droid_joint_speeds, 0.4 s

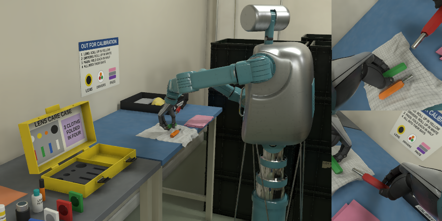R joints 31 19 -14 103 26 -78 13, 560 -197 918, 8 15 -98, 98 17 10, 15, tips 16 32 124, 22 61 124, 5 63 125. L joints 83 6 -99 67 68 -68 71, 530 -1 857, -37 -6 -93, -93 -4 37, 10, tips 16 -35 124, 22 -60 125, 5 -60 125. Torso joints 325. Base. Camera -197 1781 1462, 38 -89 -26, -92 -39 1

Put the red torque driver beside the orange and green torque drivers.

[0.00, 0.00, 0.00, 0.00, 0.00, 0.00, 0.00, 1.00, 0.000, 0.000, 0.000, 0.000, 0.000, 0.000, 0.000, 0.000, 0.000, -0.05, 0.02, 0.00, 0.01, -0.05, 0.02, 0.17, 1.00, 0.000, 0.000, 0.000, 0.000, 0.000, 0.000, 0.000, 0.000, 0.000, 0.000, 0.000, 0.000, 0.000]
